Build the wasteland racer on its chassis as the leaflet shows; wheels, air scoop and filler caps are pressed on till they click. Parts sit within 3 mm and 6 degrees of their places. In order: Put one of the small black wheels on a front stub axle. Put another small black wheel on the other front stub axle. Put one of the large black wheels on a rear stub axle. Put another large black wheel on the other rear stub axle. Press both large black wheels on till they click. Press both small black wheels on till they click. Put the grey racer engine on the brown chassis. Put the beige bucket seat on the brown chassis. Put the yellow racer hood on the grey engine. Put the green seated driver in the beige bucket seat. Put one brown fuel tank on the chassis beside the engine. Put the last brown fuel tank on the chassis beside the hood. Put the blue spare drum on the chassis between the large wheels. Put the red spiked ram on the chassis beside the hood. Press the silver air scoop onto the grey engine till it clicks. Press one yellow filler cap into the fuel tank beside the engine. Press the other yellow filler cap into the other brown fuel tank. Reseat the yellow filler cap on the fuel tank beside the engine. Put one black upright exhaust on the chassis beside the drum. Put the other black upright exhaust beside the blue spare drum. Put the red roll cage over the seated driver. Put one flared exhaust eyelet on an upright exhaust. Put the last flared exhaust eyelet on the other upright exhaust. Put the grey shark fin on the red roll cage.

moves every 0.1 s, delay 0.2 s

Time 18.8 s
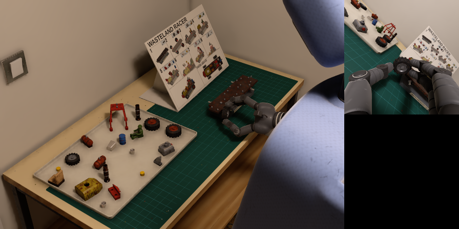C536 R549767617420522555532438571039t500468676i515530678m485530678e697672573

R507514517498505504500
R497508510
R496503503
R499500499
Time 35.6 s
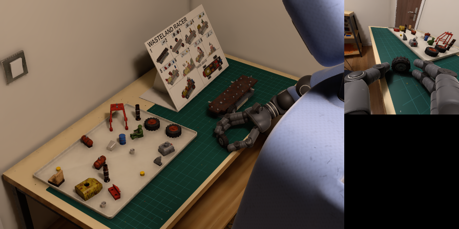C536 R543781598416540463456491589059t500459677i515540678m485540678e692677576

R498495497506503480500e492487508
R497495498506503480500e488489510
R497495498506503481500e484492512
R497496497506504481500
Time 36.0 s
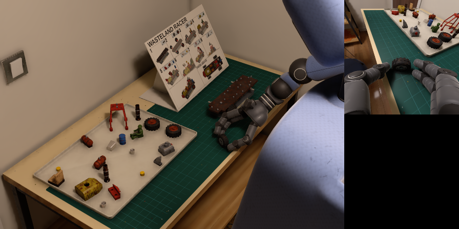C536 R543780597431567472459495591059t500459677i515540678m485540678e690669578

R497496498506504480500
R496496497506503480500
R496497498506503480500
R496497497506503480500
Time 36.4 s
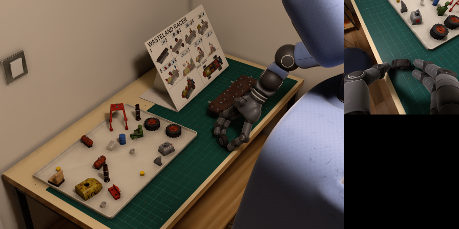C536 R543779597448583481463498593059t500459677i515540678m485540678e684668582

R496497497506504480500
R496497497506504480500
R496498497506503481500e446495521
R496498498506503482500
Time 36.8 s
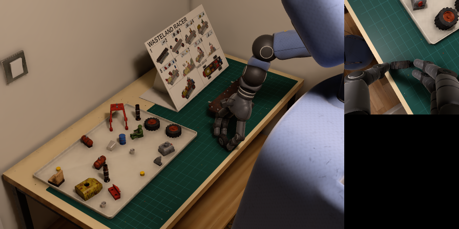C536 R542779597471595490467500595059t500459677i515540678m485540678e669667591

R496498498505503485500
R497498497503502488500e462493511
R498498497502501493500e476489507
R499499498e487489504
